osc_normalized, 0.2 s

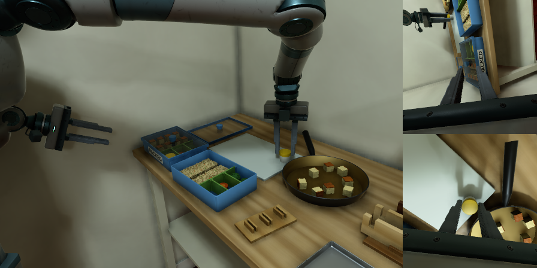R 418 -711 49, 0 -1 -100, -32 -95 1, 38. L 375 -138 158, 42 -79 -44, -25 37 -89, 30. Base. Camera -441 -532 512, 91 10 -41, 7 -99 -9

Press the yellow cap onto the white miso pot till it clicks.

[0.001, -0.003, 0.004, 0.013, -0.008, 0.001, 0.25, 0.000, 0.000, 0.000, 0.000, 0.000, 0.000, 0.53, 0.000, 0.000, 0.000]
